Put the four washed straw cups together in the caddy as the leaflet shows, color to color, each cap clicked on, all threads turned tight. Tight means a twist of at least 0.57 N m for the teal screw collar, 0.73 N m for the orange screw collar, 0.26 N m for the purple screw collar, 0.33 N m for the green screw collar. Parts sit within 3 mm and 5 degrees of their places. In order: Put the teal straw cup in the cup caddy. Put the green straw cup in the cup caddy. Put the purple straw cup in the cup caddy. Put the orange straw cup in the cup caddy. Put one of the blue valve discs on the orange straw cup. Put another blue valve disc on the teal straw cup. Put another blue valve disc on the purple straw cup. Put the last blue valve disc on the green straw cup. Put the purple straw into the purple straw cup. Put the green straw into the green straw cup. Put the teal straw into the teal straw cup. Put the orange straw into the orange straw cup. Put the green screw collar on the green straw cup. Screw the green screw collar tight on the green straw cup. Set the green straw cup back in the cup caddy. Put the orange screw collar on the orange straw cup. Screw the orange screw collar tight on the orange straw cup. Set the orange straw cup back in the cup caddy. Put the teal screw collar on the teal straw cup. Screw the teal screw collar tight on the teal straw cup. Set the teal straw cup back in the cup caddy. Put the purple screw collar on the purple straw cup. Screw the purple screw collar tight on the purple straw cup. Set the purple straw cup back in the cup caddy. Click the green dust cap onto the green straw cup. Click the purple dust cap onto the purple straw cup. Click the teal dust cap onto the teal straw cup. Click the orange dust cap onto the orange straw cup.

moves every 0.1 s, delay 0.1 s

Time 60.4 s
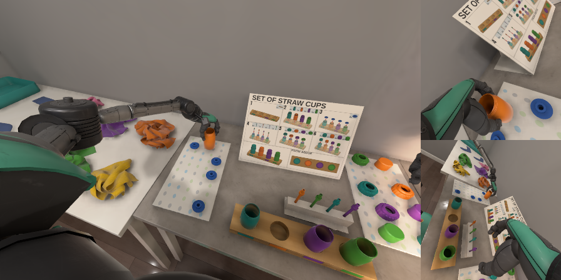C543 R608573296502600503436499577065t515507625i524587626m507586625r490540566l479539560e619531195 L497629400499600500423500436048t515486625i524423626m507422625r490459557l479460552e423554326 E528542

L520473463
L523475458
L525476456r500499499
L526478456
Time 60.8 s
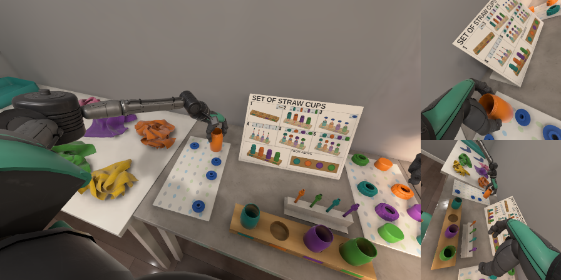C543 R608573296502600503436499577065t515507625i524587626m507586625r490540566l479539560e620531195 L505619386500600501423500436048t515486625i524423626m507422625r490458557l478459551e418551325 E528542

L526480455
L526481454e503495503
L526482454
L526484454
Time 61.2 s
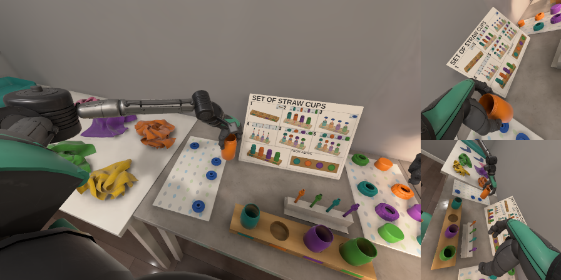C543 R608573296502600503436499577065t515507625i524587626m507586625r490540566l479539560e619531195 L517609364500600501423500436048t515486625i524423626m507422625r490458556l478459551e418548326 E528542

L527484454
L527487453
L527490453
L527492453e528504509
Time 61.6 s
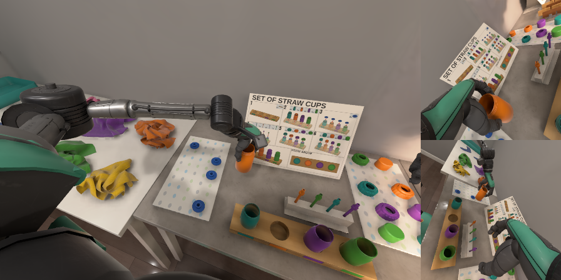C543 R608573296502600503436499577065t515507625i524587626m507586625r490540566l479539560e619531195 L529603343500600500423500436048t515486625i524423626m507422625r490458556l478459551e426550329 E528542

L527495452e534505508
L527500452e538509506
L527506452e540511504
L525514455e540514501
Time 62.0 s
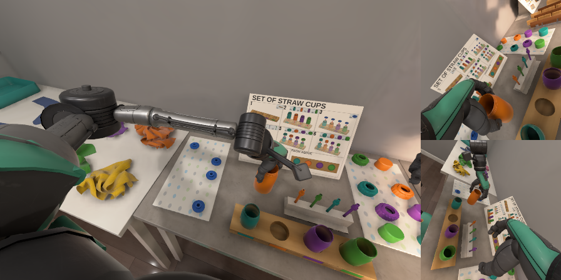C543 R608573296502600503436499577065t515507625i524587626m507586625r490540566l479539560e619531195 L540602325500600500424500436048t515486625i524423626m507422625r490458556l478459551e438553331 E528542

L523524459e538519496
L519532467e530521493
L512535479e519520492
L506533488e509517493
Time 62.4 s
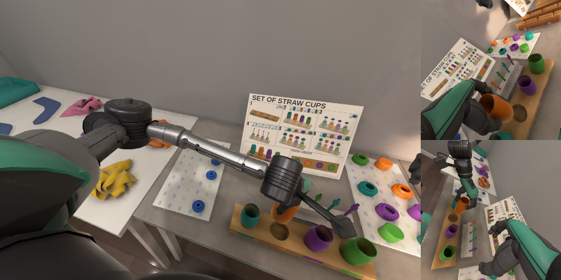C543 R608573296502600504436499577065t515507625i524587626m507586625r490540566l479539560e619531195 L549612308499600500423499436048t515486625i524423626m507422625r490458556l478459551e454560330 E528542

L502525494e503512495
L501515499
L500506500
hold
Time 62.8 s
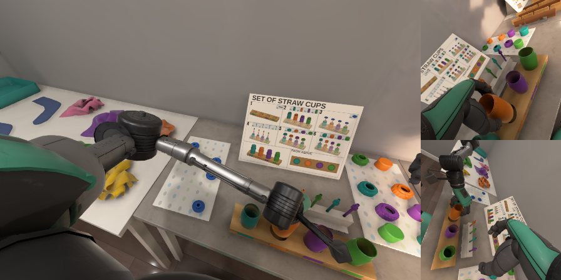C543 R608573296502600503436499577065t515507625i524587626m507586625r490540566l479539560e619531195 L551623304499600500423500436048t515486625i524423626m507422625r490458556l478459551e457566328 E528542

hold
hold
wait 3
L499506499500500499500
L499511498
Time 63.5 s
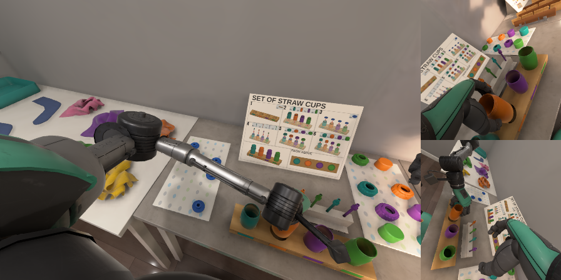C543 R608573296502600503436499577065t515507625i524587626m507586625r490540566l479539560e619531195 L551623304500600500423500436048t515486625i524423626m507422625r490458556l478459551e456566327 E528542

L499512499500500499500
L500510501
L500509502
L500507501
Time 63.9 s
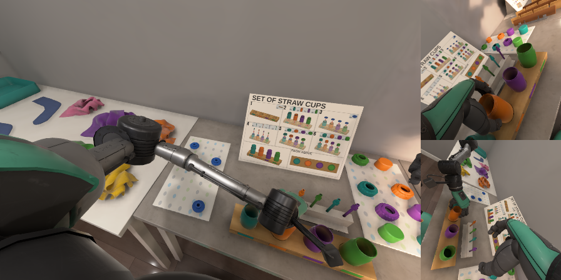C543 R608573296502600503436499577065t515507625i524587626m507586625r490540566l479539560e619531195 L551629304501600500423501436048t515486625i524423626m507422625r490458556l478459551e456569326 E528542

L500504500
hold
hold
hold
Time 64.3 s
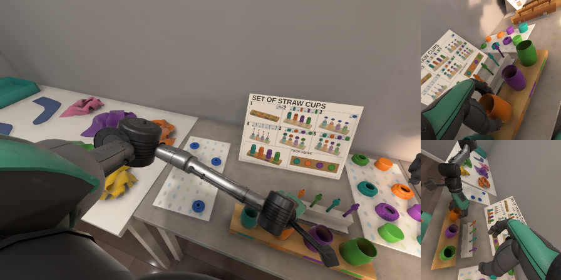C543 R608573296502600503436499577065t515507625i524587626m507586625r490540566l479539560e619531195 L551630304501600500423501436048t515486625i524423626m507422625r490458556l478459551e456569326 E528542

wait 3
L500504500
L500509500t503477496
L500511500
L500509500
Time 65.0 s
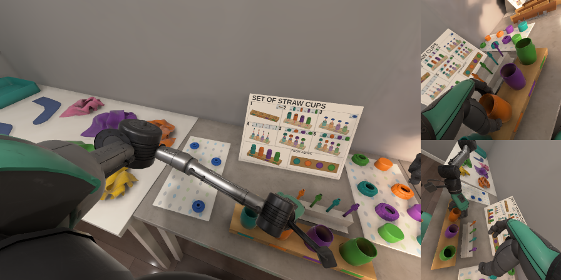C543 R608573296502600503436499577065t515507625i524587626m507586625r490540566l479539560e619531195 L551634304501600500423501436048t516486625i524423626m507423625r490458556l478459551e456570325 E528542

L500505499
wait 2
Lt501483497i499509498m499509498
Lt500494500i500503500m500503500
Lt500501500i500499500m500499500
Lt500501500i500499500
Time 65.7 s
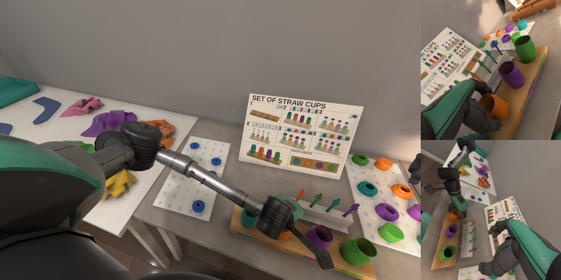C543 R608573296502600503436499577065t515507625i524587626m507586625r490540566l479539560e619531195 L551635304501600500423501436049t516487625i524423625m506423625r490458556l478459551e456571325 E528542

Lt500501500i500498500m500498500
Lt500502500i500498500m500498500
Lt500505500i500494500m500494500r500501501l500501501
Li500493500m500494500r500503503l500501504
Lt499503500m500495500r500502506l500501503
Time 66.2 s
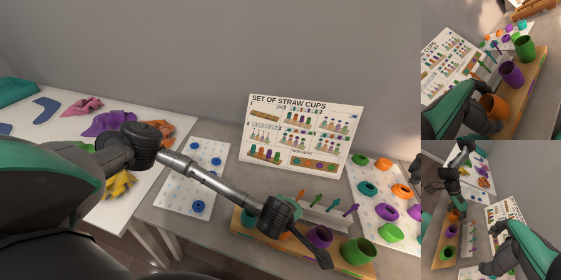C543 R608573296502600503436499577065t515507625i524587626m507586625r490540566l479539560e619531195 L551635304501600500423501436061t516492625i524416626m506416625r490459557l478459553e456571325 E528542

Ll501501506
Li499500500r500500503
Lr500500502l501501504
Lr500500502
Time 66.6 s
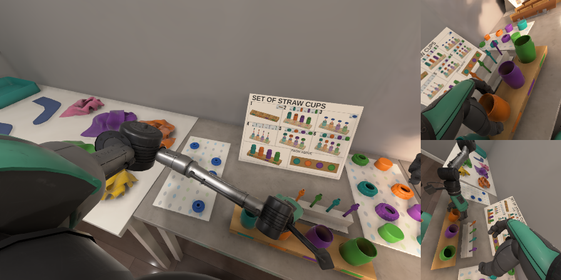C543 R608573296502600503436499577065t515507625i524587626m507586625r490540566l479539560e619531195 L551635304501600500423501436064t515493625i523414626m506414625r490460563l479461559e456571325 E528542

Lr500500502
Lr500500502
L500498500r500500502
L500492500e501494503
L500484500e501491505
L499474500e500489506
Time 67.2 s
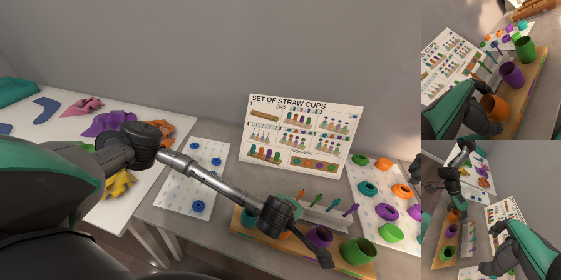C543 R608573296502600503436499577065t515507625i524587626m507586625r490540566l479539560e619531195 L551633304501600500423501436064t515493625i523414626m506414625r490460566l479461559e456570326 E528542

L498467502t500498500i500502500m500501500e498486507
L492466512500499500500t500497500i500501500m500502500
L485470524500498500500t500490500i500504500m500505500r500499498l500500498
L477483536500496500500t500499500i500501500m500501500r500499500l500500501
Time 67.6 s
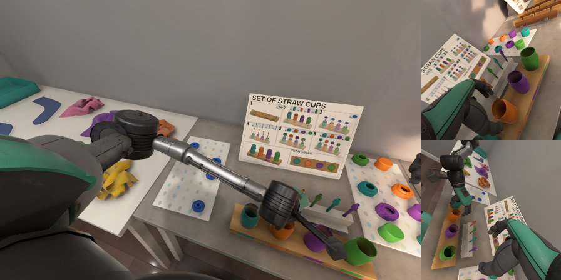C543 R608573296502600504436498577065t515507625i524587626m507586625r490540566l479539560e619531195 L549619308501600500424501435061t515491625i523415626m506415625r490460566l479461559e450562330 E528542

L472496543500496500500m500499500l500500501
L471505546500496500500i500499500r500500501e462488500
L471510546500495501500e466489498
L471513545500495501500e468493495
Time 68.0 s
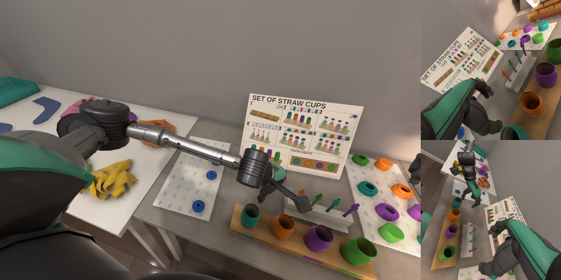C543 R608573296502600503436499577065t515507625i524587626m507586625r490540566l479539560e620531195 L539617324501600500428501431059t515490625i523416626m506415625r490459566l479461560e438558330 E528542

L472514545500495500500e471495493
L472516544500496500500e475496493
L472517544501496500500e479495494
L472519544501495500500
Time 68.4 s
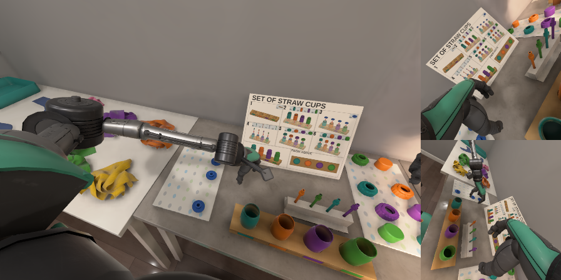C543 R608573296502600504436498577065t515507625i524587626m507586625r490540566l479539560e619531195 L525624346501600500433501426060t515491625i523416626m506415625r490459566l479461560e424555327 E528542

L472518544501495500500
L472519543500496500500
L473519542500496500500
L476518538501496500500
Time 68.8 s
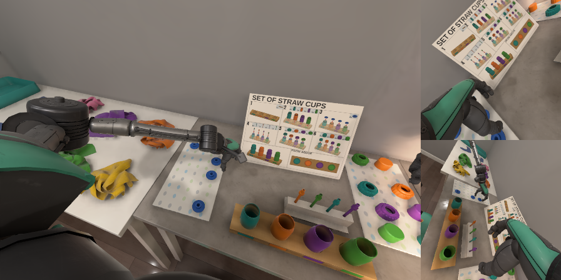C543 R608573296502600504436499577065t515507625i524587626m507586625r490540566l479539560e619531195 L512633365501600500438501421060t515491625i523416626m506415625r490459566l479461560e419555325 E528542

L479516533501496499500
L484512524
L490508516500498500500e503498502
L495504508
